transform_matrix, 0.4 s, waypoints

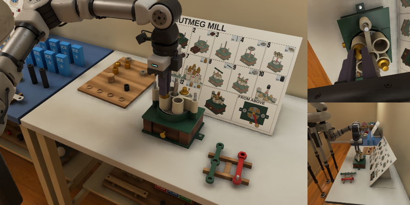R 572 -332 155, 0 0 -100, 99 -17 0, 12. Base. Camera -114 -543 645, 75 27 -60, 33 -95 -1
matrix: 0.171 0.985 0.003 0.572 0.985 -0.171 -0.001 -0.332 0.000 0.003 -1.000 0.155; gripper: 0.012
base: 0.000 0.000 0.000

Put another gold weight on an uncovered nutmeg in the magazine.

matrix: 0.171 0.985 0.003 0.572 0.985 -0.171 0.000 -0.332 0.000 0.003 -1.000 0.147; gripper: 0.000
